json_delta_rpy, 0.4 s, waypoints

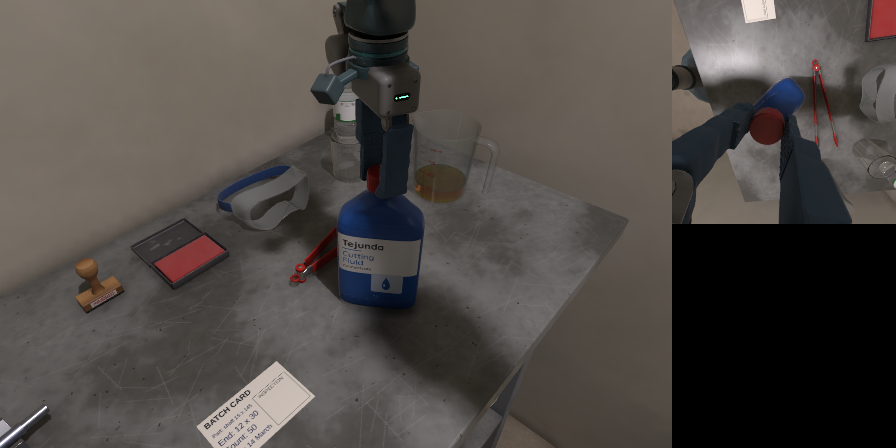R 684 -125 216, -1 1 -100, 91 -41 -1, 38. Camera 357 268 548, 55 -54 -63, -72 -70 -3

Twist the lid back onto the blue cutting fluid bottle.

{"arm": {"position": {"x": -4.1, "y": -4.6, "z": -16.0}, "rotation": {"roll": 0.1, "pitch": -0.1, "yaw": -13.0}, "grip": 0.01}}
